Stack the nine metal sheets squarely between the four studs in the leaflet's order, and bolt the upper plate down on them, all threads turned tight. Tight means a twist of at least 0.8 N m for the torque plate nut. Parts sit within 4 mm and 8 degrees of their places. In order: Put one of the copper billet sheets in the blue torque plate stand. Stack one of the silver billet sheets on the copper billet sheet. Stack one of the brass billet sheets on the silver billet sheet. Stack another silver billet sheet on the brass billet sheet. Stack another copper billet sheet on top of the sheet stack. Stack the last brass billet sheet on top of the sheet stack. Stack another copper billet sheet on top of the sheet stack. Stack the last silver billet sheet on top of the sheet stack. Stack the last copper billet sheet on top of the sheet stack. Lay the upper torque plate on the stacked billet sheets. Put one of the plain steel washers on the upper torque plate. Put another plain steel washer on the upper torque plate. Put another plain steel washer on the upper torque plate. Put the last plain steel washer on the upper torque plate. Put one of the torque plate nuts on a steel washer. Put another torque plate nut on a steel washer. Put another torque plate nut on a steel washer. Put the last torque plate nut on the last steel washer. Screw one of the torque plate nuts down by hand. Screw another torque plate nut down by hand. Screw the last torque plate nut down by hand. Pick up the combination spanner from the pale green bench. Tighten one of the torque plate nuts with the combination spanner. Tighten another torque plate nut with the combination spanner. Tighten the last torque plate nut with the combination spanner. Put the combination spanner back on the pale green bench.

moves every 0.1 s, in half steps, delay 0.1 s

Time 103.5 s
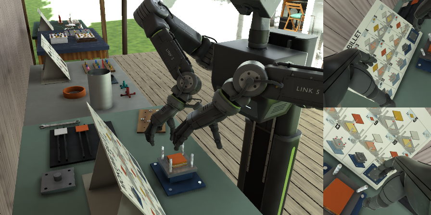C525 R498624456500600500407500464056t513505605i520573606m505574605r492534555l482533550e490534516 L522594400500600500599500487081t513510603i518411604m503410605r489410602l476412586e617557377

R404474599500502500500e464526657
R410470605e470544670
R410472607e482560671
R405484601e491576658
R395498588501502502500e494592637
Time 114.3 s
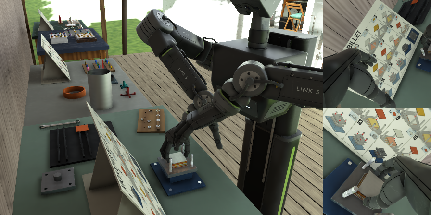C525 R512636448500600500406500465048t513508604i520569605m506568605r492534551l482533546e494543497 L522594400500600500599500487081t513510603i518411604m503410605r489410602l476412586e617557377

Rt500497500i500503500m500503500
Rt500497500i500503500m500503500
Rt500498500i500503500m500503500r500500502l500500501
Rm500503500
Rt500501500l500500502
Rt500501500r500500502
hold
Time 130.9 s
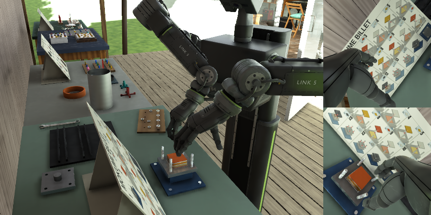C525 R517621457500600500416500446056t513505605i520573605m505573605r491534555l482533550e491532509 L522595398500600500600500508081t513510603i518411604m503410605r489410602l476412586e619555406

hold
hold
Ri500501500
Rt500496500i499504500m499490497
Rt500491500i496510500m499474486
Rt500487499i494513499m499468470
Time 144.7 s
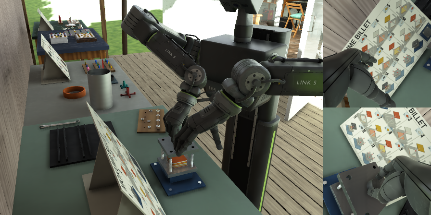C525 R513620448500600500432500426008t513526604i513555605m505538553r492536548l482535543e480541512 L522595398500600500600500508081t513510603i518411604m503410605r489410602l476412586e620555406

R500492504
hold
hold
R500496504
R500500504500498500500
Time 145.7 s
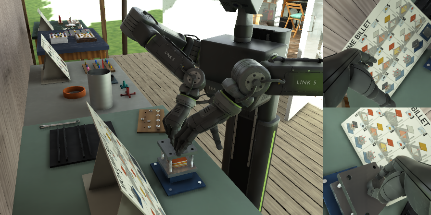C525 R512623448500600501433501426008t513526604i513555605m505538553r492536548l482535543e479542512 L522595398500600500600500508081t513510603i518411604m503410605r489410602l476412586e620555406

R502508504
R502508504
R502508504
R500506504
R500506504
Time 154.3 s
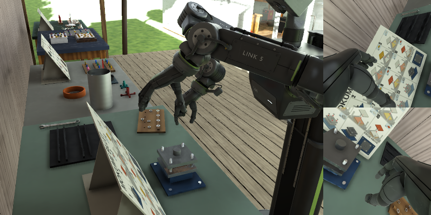C525 R520621480501600500402501478027t513512605i512568607m505537563r492534555l482532550e531542552 L501577416500600500598500480081t513510603i518411604m503410605r489410602l476412586e590551381

Rt500484497
hold
hold
hold
hold
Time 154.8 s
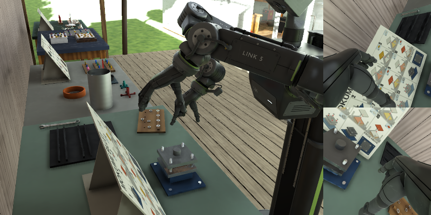C525 R520621480501600500402501478059t513490603i512585605m505537563r492534555l482532550e531542552 L501577416500600500598500480081t513510603i518411604m503410605r489410602l476412586e590551381

R494506525500502500500t500505501i500499500
R486514551t500510499i500494497
R475526584500504500500t500513494i500489491
R468532607500506500500t500514488i500490489e501518594
R462538623500508500500t500511488i501491488e507522607
R460540628500508500500t501511492i501490493e516524612
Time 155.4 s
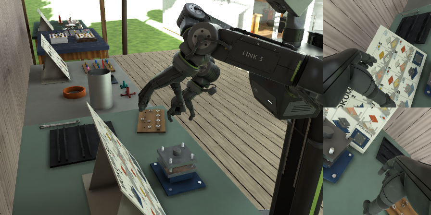C525 R516624491501600500402501480038t513505598i513573598m505537563r492534555l482532550e530544562 L501577416500600500598500480081t513510603i518411604m503410605r489410602l476412586e590551381

R460540628500508500500t501510497i501490497e522534620
R461540630500508500500t501507499i501493500e529560630
R459540631500508500500t500503500i500495500e538586641
R459542631501508502500i501495500e551604640
R460542633501508502500i500497500e565604628
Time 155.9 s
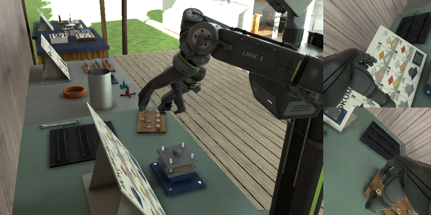C525 R507633517501600499401501486018t514517591i514560592m505537563r492534555l482532550e535553588 L501577416500600500598500480081t513510603i518411604m503410605r489410602l476412586e590551381

R460542633501508502500t500502500e577594614
R461542630501508502500t501504500e579574596
R461544621501508502500t500502499i500497499e570554571
R471546595t500507498i501492497m500500498r500500498l500501499e549534546
R482544566500506500500t500501500i500499500m499500500r499500500l500501500e529528524
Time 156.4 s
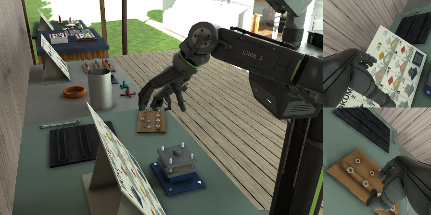C525 R499642544500600499400500491014t514520591i514557592m505537563r492534555l482532550e550571612 L501577417500600500598500480081t513510603i518411604m503410605r489410602l476412586e590551381

R492532535t500501501i499503501r500500501l500500501e515522513
Rm500500501
Ri500502500
R502498499501500502500
R502498499
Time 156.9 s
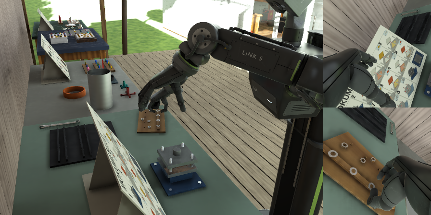C525 R496648552500600499400500493012t514523591i514557592m505537562r492534556l482533550e554575616 L501577417500600500598500480081t513510603i518411604m503410605r489410602l476412586e590551381

hold
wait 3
R502498499
R501498497
hold
R502500499
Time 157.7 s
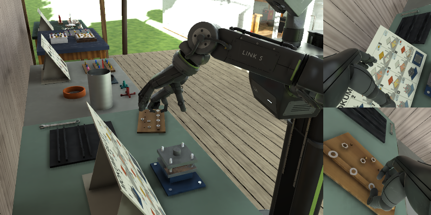C525 R496648552500600500400500493012t514523591i515557591m505537562r492534556l482533550e554575616 L501577417500600500598500480081t513510603i518411604m503410605r489410602l476412586e590551381

hold
hold
R502484499500494500500
R501472497500486500500
R501468493500472500500
R500476491500462500500
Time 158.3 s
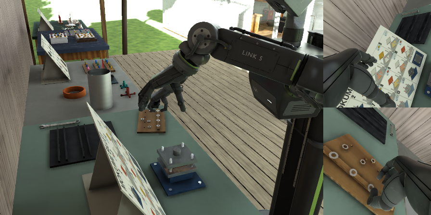C525 R496646551500600500400500491012t514522591i515557591m505537562r492534556l482533550e554575616 L501577417500600500598500480081t513510603i518411604m503410605r489410602l476412586e590551381

R499484489500456500500
R500492491500454500500
R502496490500452500500
R502500490500452500500
R501502488500452500500
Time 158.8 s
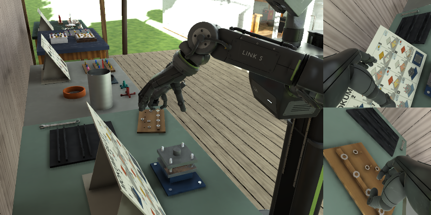C525 R495643549500600500408500462012t514522591i515557591m505537562r492534556l482533550e557574618 L501577417500600500598500480081t513510603i518411604m503410605r489410602l476412586e590551381

R499504489500452500500e494502496
R501504488498452501500e493506494
R501504488498452501500e495510498
R501504488498452501500
R499504489500450500500
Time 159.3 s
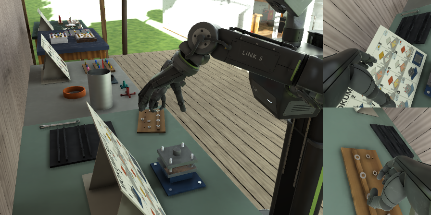C525 R495644547501600500426501432012t514522591i515557591m505537562r492534556l482533550e557574617 L501577417500600500598500480081t513510603i518411604m503410605r489410602l476412586e590551381

R499504489500450500500
R499504489500452500500
R501504488498452501500
R501504488499452503500
R501506488499452503500
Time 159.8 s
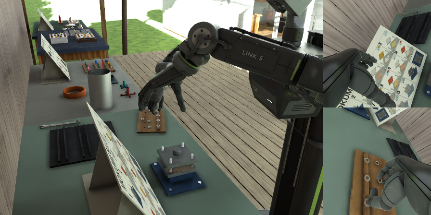C525 R495645545501600500454501411012t514522591i515557591m505537562r492534556l482533550e553575615 L501577417500600500598500480081t513510603i518411604m503410605r489410602l476412586e590551381

R501506488500450500500
R501504488500450500500
R501504488500450500500
R501504488498452501500e470512474
R501504488500452500500e470506472
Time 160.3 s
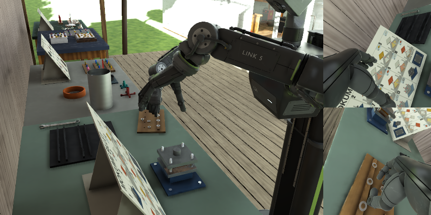C525 R495646542500600500487500401012t514522591i515557591m505537562r492534556l482533550e548578611 L501577417500600500598500480081t513510603i518411604m503410605r489410602l476412586e590551381

R501504488500454500500
R501504488500456500500
R500504491500462500500
R501502493500470500500
hold
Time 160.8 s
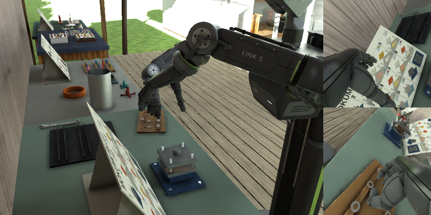C525 R495647540500600500520500402012t514522591i515557591m505537562r492534556l482533550e543580606 L501577417500600500598500480081t513510603i518411604m503410605r489410602l476412586e590552381

hold
hold
hold
R495480494
R485466481
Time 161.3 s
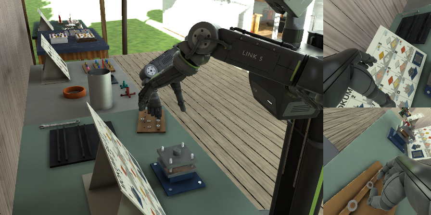C525 R495648539500600500527500404012t514522591i515557591m505537562r492534556l482533550e541581604 L501577417500600500598500480081t513510603i518411604m503410605r489410602l476412586e590552381

R462474456
R441498433e442502421
R426520415
R424528412
R436528424
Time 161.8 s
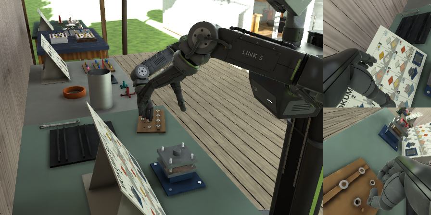C525 R484646528501600500527500404012t514522591i515557591m505537562r492534556l482533550e534581594 L501577417500600500598500480081t513510603i518411604m503410605r489410602l476412586e590551381

R453522440
R473514464
hold
hold
hold
